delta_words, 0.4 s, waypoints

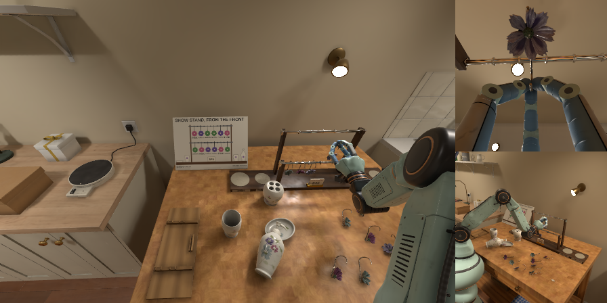R 472 410 579, 1 -24 97, -83 -54 -13, 0, tips 0 -7 146, 8 4 146, -7 4 146. Base. Camera 684, 0 61 79, 100 0 0

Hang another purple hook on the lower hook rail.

R left 3 down 27 away 51 tipleft 1t500503499i495498498m504499498 B500500500
